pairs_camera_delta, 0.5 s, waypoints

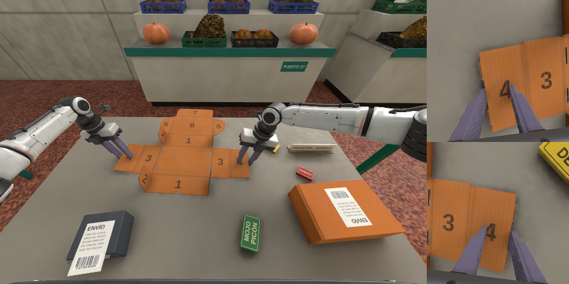R 134 83 648, -20 65 73, 98 19 10, 41. L -395 59 668, 20 67 72, 98 -9 -18, 40. Base. Head 0 48. Camera 555, 0 -67 -74

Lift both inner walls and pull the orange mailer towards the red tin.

R: position x=-37 y=-29 z=-28 rotation rx=+0.3 ry=-0.3 rz=+0.0 grip=-1 | L: position x=+36 y=-24 z=-30 rotation rx=+0.1 ry=+0.3 rz=+0.1 grip=-1
